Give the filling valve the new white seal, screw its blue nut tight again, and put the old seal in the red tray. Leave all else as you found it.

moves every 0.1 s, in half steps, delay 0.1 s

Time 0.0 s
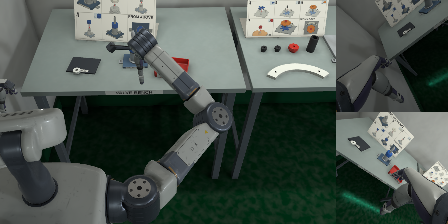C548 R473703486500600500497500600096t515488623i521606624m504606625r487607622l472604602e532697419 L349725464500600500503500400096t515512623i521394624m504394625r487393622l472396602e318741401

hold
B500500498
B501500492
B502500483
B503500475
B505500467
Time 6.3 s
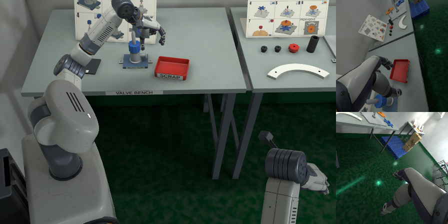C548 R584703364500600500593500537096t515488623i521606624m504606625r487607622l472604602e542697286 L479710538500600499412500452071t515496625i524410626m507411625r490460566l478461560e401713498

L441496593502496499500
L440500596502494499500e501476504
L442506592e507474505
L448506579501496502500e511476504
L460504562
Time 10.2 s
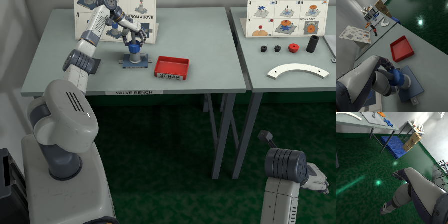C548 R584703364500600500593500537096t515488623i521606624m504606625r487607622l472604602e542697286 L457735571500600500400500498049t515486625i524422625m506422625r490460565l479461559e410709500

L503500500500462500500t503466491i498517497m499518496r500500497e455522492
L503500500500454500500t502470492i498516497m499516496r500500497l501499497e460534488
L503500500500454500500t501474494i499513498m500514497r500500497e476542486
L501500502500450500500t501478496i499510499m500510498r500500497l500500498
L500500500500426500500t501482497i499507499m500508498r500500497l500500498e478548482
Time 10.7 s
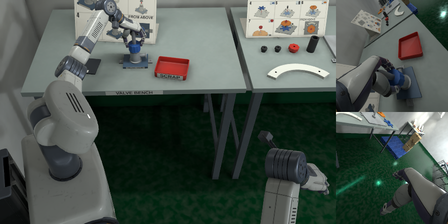C548 R584703364500600500593500537096t515488623i521606624m504606625r487607622l472604602e542698286 L457735571500600500406500467047t515485624i524424625m506423625r490460561l479460555e402716497

L500500500500400500500t501486498i499505499m500506499l500500498
L500500500500386500500t501489498i499504499m500505499r500499498
L500500500500384500500t501489499l500499499
L500500500500386500500t502486498i499506499m500508498
L500500500498384501500t502480497i499509499m500511498r499499499l500499499e541476516
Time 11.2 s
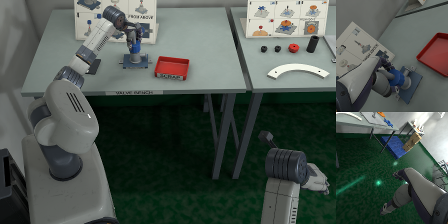C548 R584703364500600500593500537096t515488623i521606624m504606625r487607622l472604602e542697286 L457735571500600500463500407048t515486624i524422625m506422625r491459558l479460552e399724494

L500500500498386501500t502478496i499511498m500512497l500499499
L500500500498392501500t502478496i499511499r499499499
L500500500500420500500r500499499e573488511
L502498499500452500500i499510499r500498499
L499500498500470500500t502479497m500511498
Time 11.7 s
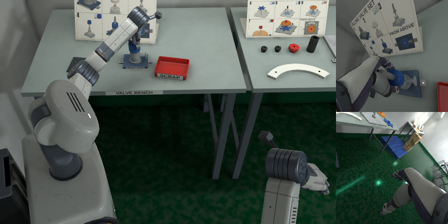C548 R584703364500600500593500537096t515488623i521606624m504606625r487607622l472604602e542697286 L457735571500600500557500418047t515485624i524423625m506423625r490458556l478458551e416720498

L499500498500474500500
L502500499498474501500t501481497i499509499m500510498
L502500499498474501500t501482497i498508499
L502500499500476500500t501484498m499509498e522488503
L504498499500476500500t501485498i499507499e506466508
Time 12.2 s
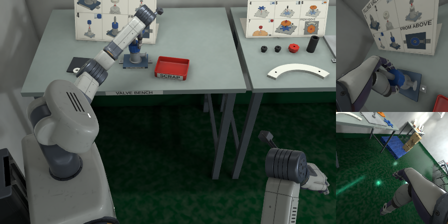C548 R584703364500600500593500537096t515488623i521606624m504606625r487607622l472604602e542697286 L457734571500600500575500434048t515485624i524423626m507422625r490457556l478458551e424718498

L503498498499474498500e493444513
L502500499499470498500i499508499e494434512
L500502497499466498500e507438509
L500502497499462498500e519442505
L502502499499462498500e532450502
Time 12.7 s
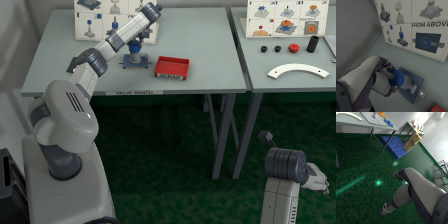C548 R584703364500600500593500537096t515488623i521606624m504606625r487607622l472604602e542697286 L457734571500600500588500453048t515485624i524422626m506422625r490457556l478458551e424706500

L502500499500462500500e540458499
L502500499500464500500e543466496
L500500500500476500500
hold
hold
